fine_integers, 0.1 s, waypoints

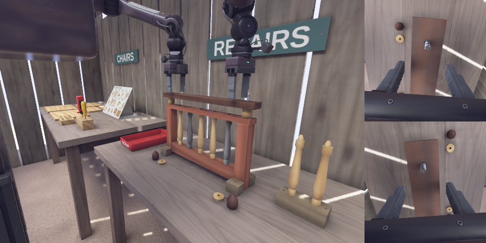R 542 -231 342, -1 0 -100, -100 7 1, 66. L 566 109 342, 0 0 -100, 100 -7 0, 66. Base. Camera -38 -539 406, 68 69 -25, 71 -71 0
54177,-23140,34223,21404,-22938,-100,6572,56590,10896,34200,-22976,-21357,-23,6572,0,0,0

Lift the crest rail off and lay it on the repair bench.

54176,-23124,31867,21407,-23003,12,2572,56634,10906,31876,-22905,-21537,23,2572,-15,-58,4
